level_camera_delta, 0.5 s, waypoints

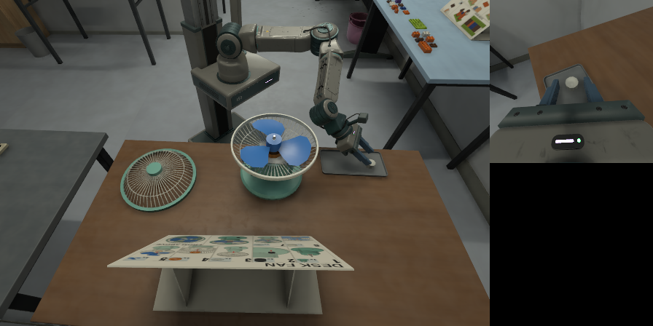R 402 642 510, 74 57 -35, -42 -1 -91, 48. Base. Camera 1430, -3 79 61, 100 3 0

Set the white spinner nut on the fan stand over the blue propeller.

R513521493500499500500 B500500500
